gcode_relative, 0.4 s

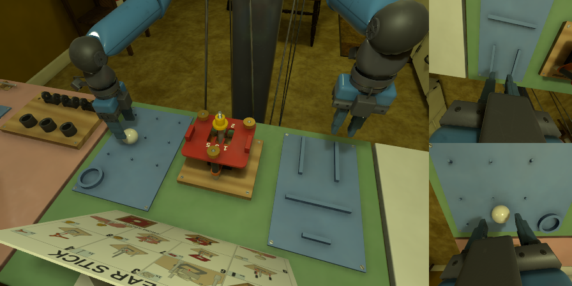R 364 -286 67, 0 0 -100, 99 17 0, 62. L 312 276 147, 0 0 -100, -1 -100 0, 24. Base. Camera 738 123 558, -59 -22 -77, -28 96 -6

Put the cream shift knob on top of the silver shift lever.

T1 G91 G1 X-0.3 Y-0.9 Z-34.7
